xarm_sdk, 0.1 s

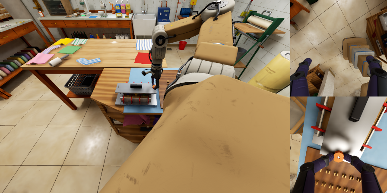R 238 -514 103, 0 0 -100, 72 -70 0, 20, tips 0 -19 146, 0 18 146. L 330 335 340, 0 0 -100, 0 -100 0, 126, tips 0 75 146, 0 -74 147. Base. Head -60 50. Camera 54 -69 566, 32 -55 -77, -87 -50 0
right.set_servo_cartesian([238.2, -514.2, 102.6, -180.0, -0.2, 45.7])
right.set_gripper_position(136)
right.move_thumb(0.0, -18.6, 145.7)
right.move_index(0.0, 18.1, 146.3)
left.set_servo_cartesian([330.4, 335.2, 339.9, -180.0, 0.1, 0.1])
left.set_gripper_position(850)
left.move_thumb(0.0, 74.6, 146.0)
left.move_index(0.0, -74.1, 146.5)
base.move(0.0, 0.0, 0.0)
head.move(-59.9, 50.1)

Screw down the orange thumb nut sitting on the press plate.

right.set_servo_cartesian([238.4, -513.2, 103.0, -179.9, -0.2, 51.7])
right.set_gripper_position(49)
right.move_thumb(0.0, -19.6, 145.6)
right.move_index(0.0, 19.1, 146.3)
left.set_servo_cartesian([330.2, 335.2, 339.9, -180.0, 0.0, 0.1])
base.move(0.2, 0.2, 0.0)
